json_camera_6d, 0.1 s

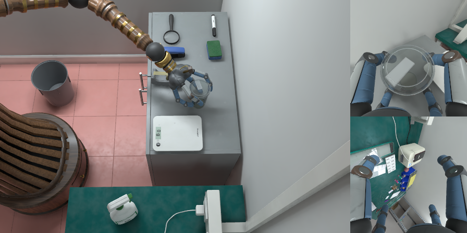R -187 547 1066, 70 62 35, 35 12 -93, 195, tips 0 -110 179, 109 0 179, 0 109 179, -109 0 179. L 111 -91 1581, 69 65 32, -5 48 -87, 101, tips 0 62 178, 56 -1 178, 1 -59 179, -55 1 178. Camera 1470, 1 -42 -91
{"right": {"position": [-0.187, 0.547, 1.066], "rotation": [0.618, -0.775, 0.129, 0.350, 0.125, -0.928], "gripper": 0.195, "thumb": [0.000, -0.110, 0.179], "index": [0.109, 0.000, 0.179], "middle": [0.000, 0.109, 0.179], "ring": [-0.109, 0.000, 0.179]}, "left": {"position": [0.111, -0.091, 1.581], "rotation": [0.722, -0.587, -0.367, -0.050, 0.485, -0.873], "gripper": 0.101, "thumb": [0.000, 0.062, 0.178], "index": [0.056, -0.001, 0.178], "middle": [0.001, -0.059, 0.179], "ring": [-0.055, 0.001, 0.178]}}

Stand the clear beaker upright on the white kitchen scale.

{"right": {"position": [-0.187, 0.547, 1.065], "rotation": [0.618, -0.775, 0.129, 0.350, 0.125, -0.928], "gripper": 0.195, "thumb": [0.000, -0.110, 0.179], "index": [0.109, 0.000, 0.179], "middle": [0.000, 0.109, 0.179], "ring": [-0.109, 0.000, 0.179]}, "left": {"position": [0.111, -0.091, 1.581], "rotation": [0.722, -0.587, -0.367, -0.050, 0.484, -0.874], "gripper": 0.087, "thumb": [0.000, 0.057, 0.178], "index": [0.049, 0.001, 0.177], "middle": [0.000, -0.047, 0.176], "ring": [-0.045, 0.000, 0.176]}}
